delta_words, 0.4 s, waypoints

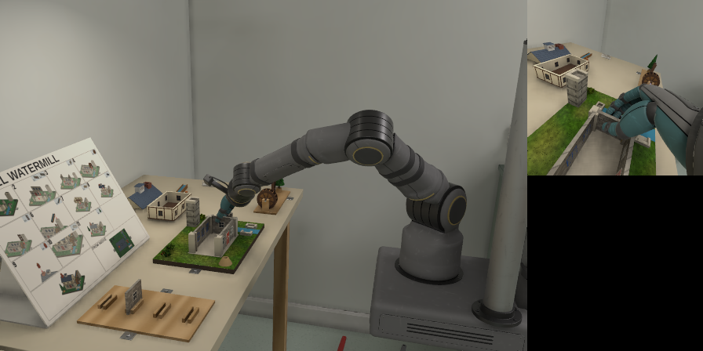R -109 505 1239, -50 85 17, 27 -3 96, 13, tips 13 28 105, 20 53 105, 5 54 106. Base. Camera 566, 0 30 95, 100 -1 0

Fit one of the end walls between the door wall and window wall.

R right 10 up 29 near 18 ccw 3 open 2t500498500i500500500m500501500 B500500500
